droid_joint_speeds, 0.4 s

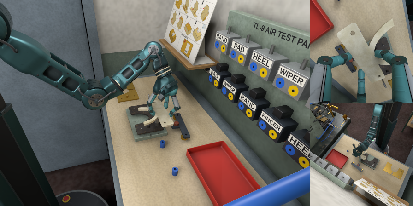R joints -31 33 91 -39 -105 -128, 520 183 154, -2 -1 -100, -77 63 1, 58, tips 0 -34 151, 38 22 153, -29 17 151. Torso joints 749. Base. Camera 519 -482 655, -5 82 -57, 100 7 1

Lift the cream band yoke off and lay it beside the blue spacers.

[0.49, -0.08, -0.02, 0.20, 0.30, -0.28, 0.71, 0.000, -0.004, 0.000, 0.005, 0.003, 0.000, -0.006, 0.004, -0.001, 0.000, 0.000, 0.000, 0.000]
